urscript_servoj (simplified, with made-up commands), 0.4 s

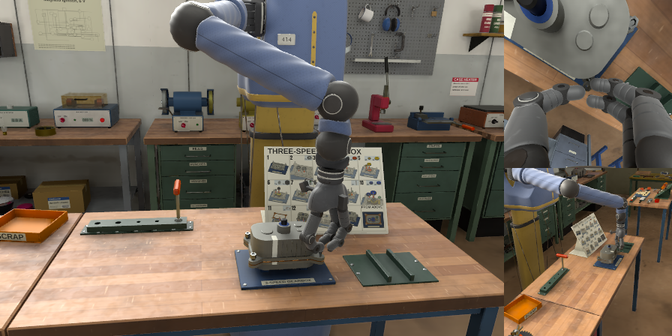R joints 85 17 -109 76 -69 0 25, 852 -37 84, 0 0 -100, -58 82 0, 4, tips 0 -16 159, 15 13 160, -15 8 159. Torso joints 914. Base. Camera 1659 -273 552, -95 6 -31, 6 100 2
servoj([1.4859, 0.2887, -1.9074, 1.3293, -1.1992, -0.0014, 0.4375])
rq_move(248)
set_thumb([0.000, -0.016, 0.159])
set_index([0.015, 0.013, 0.160])
set_middle([-0.015, 0.008, 0.159])
set_torso([0.914])
set_base([0.000, 0.000, 0.0000])

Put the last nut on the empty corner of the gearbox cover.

servoj([1.4775, 0.2863, -1.9094, 1.3233, -1.1933, -0.0061, 0.4345])
rq_move(255)
set_thumb([0.000, -0.013, 0.157])
set_index([0.015, 0.008, 0.157])
set_middle([-0.015, 0.009, 0.159])
set_base([0.000, 0.000, -0.0001])
